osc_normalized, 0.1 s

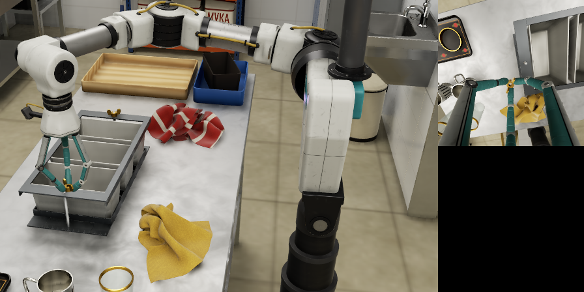R 580 83 165, 0 0 -100, -67 -74 0, 12, tips 0 -13 199, 10 5 198, -12 6 199. Base. Camera 138 1114 926, 8 -85 -51, -99 -12 3

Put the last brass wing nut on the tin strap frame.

[0.042, -0.063, -0.025, -0.004, 0.006, 0.170, 1.00, 0.000, 0.000, 0.000, 0.000, 0.000, 0.000, 0.000, 0.000, 0.000, 0.000, 0.000, 0.000]
